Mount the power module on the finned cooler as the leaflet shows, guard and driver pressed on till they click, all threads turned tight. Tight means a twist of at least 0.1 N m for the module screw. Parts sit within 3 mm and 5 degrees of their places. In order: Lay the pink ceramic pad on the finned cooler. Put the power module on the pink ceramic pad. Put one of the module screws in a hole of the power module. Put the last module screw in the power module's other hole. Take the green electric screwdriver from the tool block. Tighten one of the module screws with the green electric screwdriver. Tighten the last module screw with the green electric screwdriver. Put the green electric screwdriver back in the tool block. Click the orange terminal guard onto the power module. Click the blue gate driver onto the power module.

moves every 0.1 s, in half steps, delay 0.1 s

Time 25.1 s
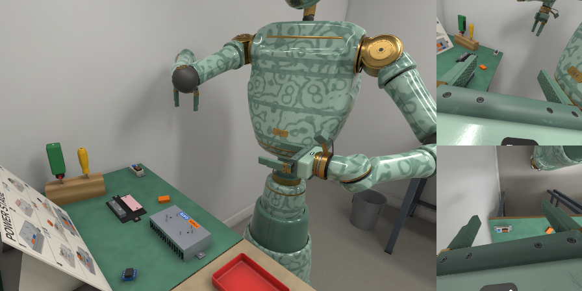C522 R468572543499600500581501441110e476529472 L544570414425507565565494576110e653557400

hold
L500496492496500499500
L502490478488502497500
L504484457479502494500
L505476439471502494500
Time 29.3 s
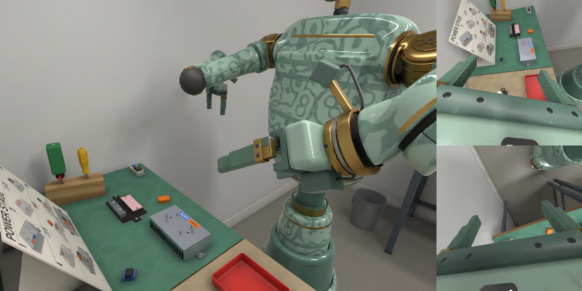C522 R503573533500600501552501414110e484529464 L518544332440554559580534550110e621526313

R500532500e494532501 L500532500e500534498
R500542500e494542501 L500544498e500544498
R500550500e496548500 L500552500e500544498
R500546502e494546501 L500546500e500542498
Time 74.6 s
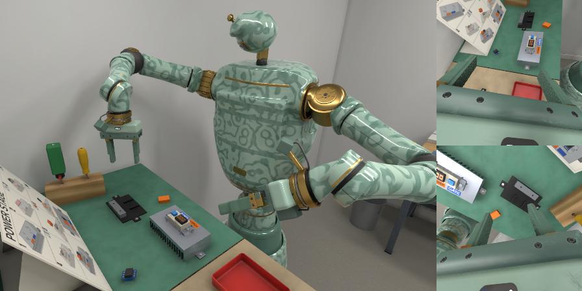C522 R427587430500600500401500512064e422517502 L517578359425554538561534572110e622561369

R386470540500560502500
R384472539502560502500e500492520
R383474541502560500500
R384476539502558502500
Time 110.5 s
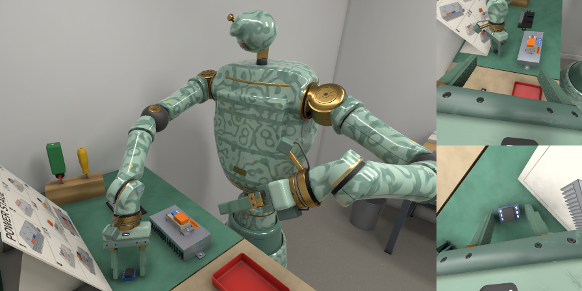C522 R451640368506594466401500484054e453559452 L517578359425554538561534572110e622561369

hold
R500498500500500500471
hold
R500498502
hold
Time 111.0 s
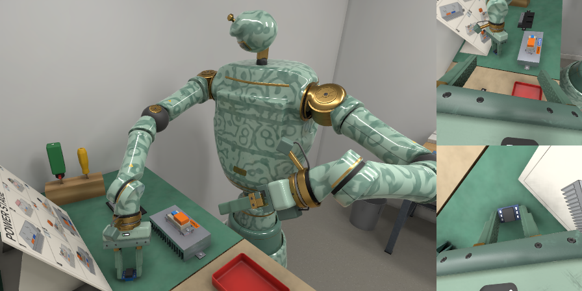C522 R451640367506594466401500484034e453559452 L517578359425554538561534572110e622561369

R500490500
R500472500
R503450505500496500500
R507430514500488500500
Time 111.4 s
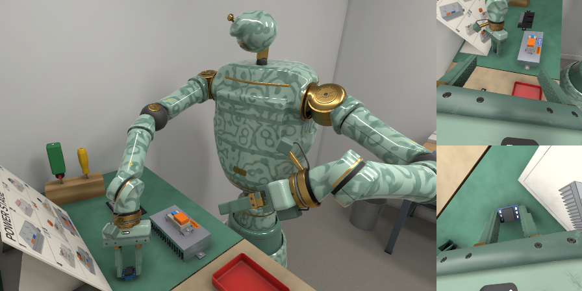C522 R451637368505594466401500484034e450555453 L517578359425554538561534572110e622561369

R516420530500480500500
R527420548500474498500
R536430565500470498500
R541444578500466498500
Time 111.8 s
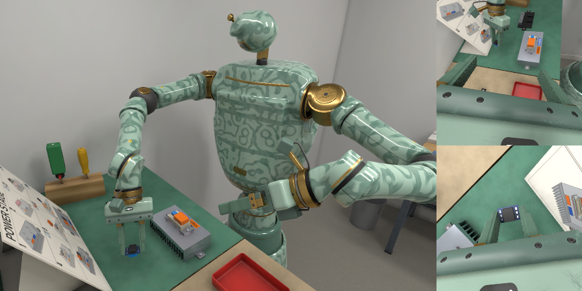C522 R455621375510594467405500469034e438541462 L517578359425554538561534572110e622561369

R545458587502466498500
R548468592503466496500e462458553
R548478594503468496500
R548486596502468498500
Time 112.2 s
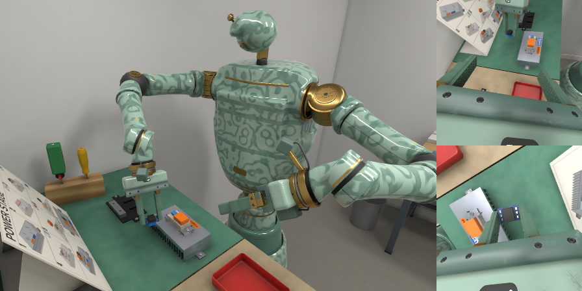C522 R465612393519594471415501447034e430532473 L517578359425554538561534572110e622561369

R543502587500472498500
R537524569500478498500
R524536544502488498500
R510536519
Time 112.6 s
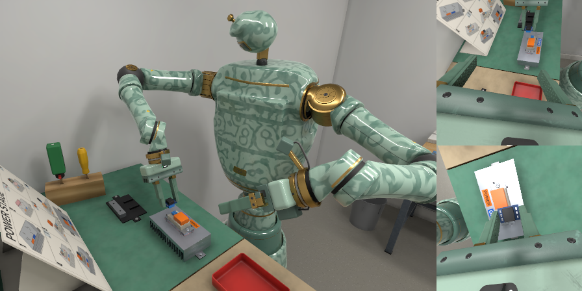C522 R473615410525594475426501433034e426532480 L517578359425554538561534572110e622561369

R503526505500498500500
R502512502
hold
hold
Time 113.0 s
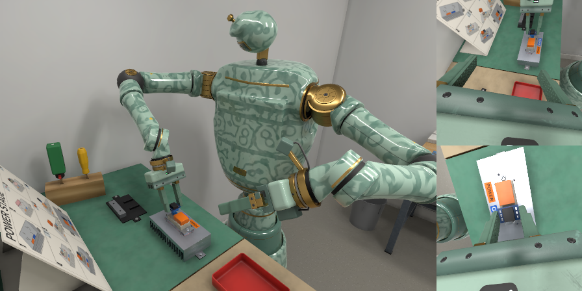C522 R474619411525594476427502432034e426535479 L517578359425554538561534572110e622561369

hold
R500506502
R500512502
R500514500
R500514500
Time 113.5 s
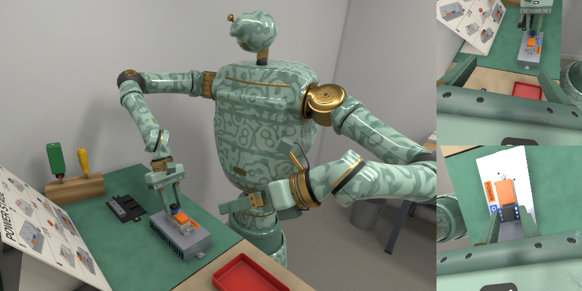C522 R474621411525594476427502432034e426536479 L517578359425554538561534572110e622561369

R502520502
R502526502
R500534502
R500538500
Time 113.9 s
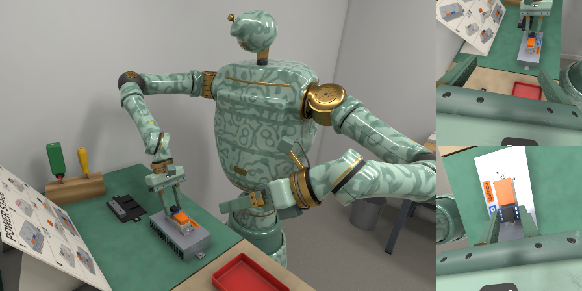C522 R474623411525593475427501432034e426538479 L517578359425554538561534572110e622561369

R500530500
hold
hold
R500522500
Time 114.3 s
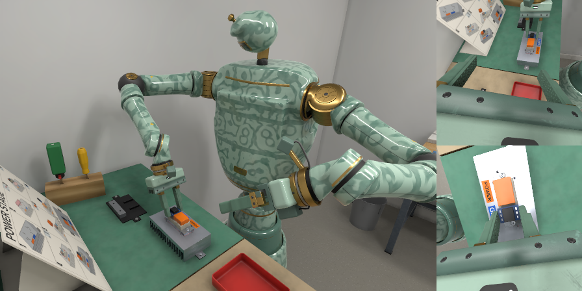C522 R474624411526593474427501432034e426538479 L517578359425554538561534572110e622561369

R500512500
R500502500
R500496500
R500494500
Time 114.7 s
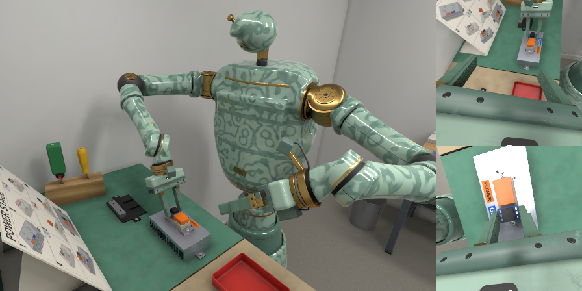C522 R474624411525593475427501432034e426538479 L517578359425554538561534572110e622561369

hold
hold
hold
R500494500500502500515
hold
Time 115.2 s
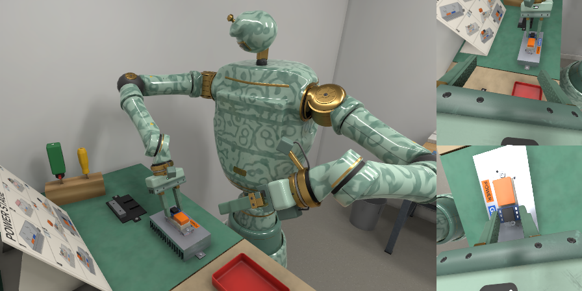C522 R474623411525594475427502432037e426537479 L517578359425554538561534572110e622561369

hold
R500500502
R500498502
R500486502
R502470500
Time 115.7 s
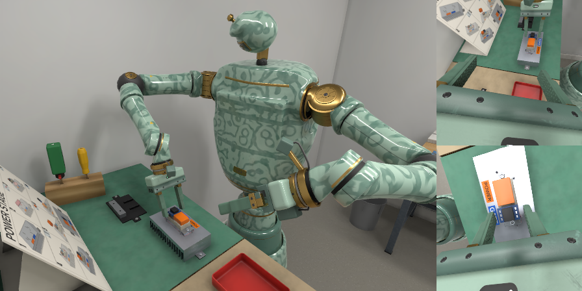C522 R474622411525594475426502432049e426536479 L517578359425554538561534572110e622561369

R502454500
R500442502
R502428511e499452516
R504420519500500500520
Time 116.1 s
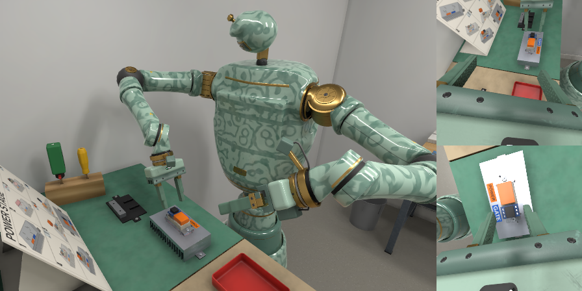C522 R474612411525594475426502432049e426529482 L517578359425554538561534572110e622561369

R508426530
R509442535
R508460530
R506476522
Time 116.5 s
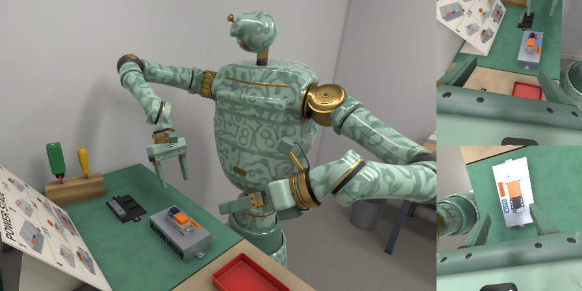C522 R475597417525594475426501433069e424521489 L517578359425554538561534572110e622561369

R503490513
hold
hold
hold
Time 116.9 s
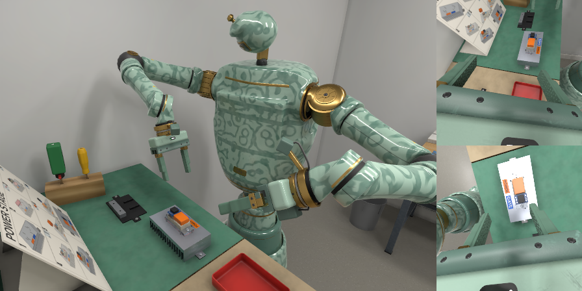C522 R476595420525594475426501432069e424520490 L517578359425554538561534572110e622561369

hold
hold
R500498500
hold
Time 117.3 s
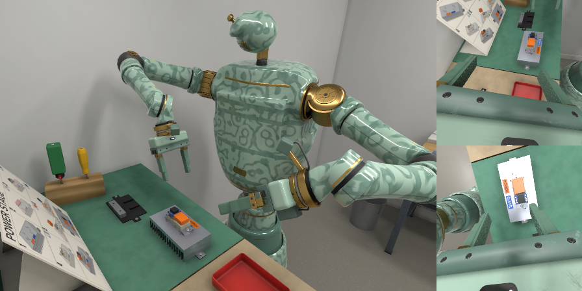C522 R476595419525594475426502432069e424520490 L517578359425554538561534572110e622561369

hold
hold
hold
hold
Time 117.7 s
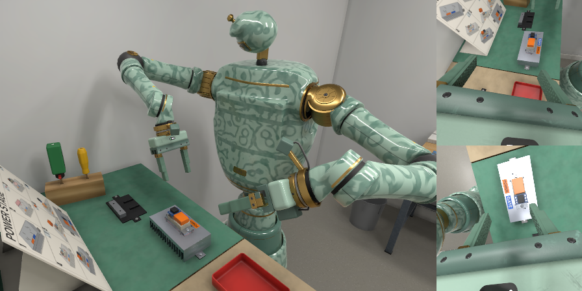C522 R476595419525594475426502432069e424520490 L517578359425554538561534572110e622561369

done
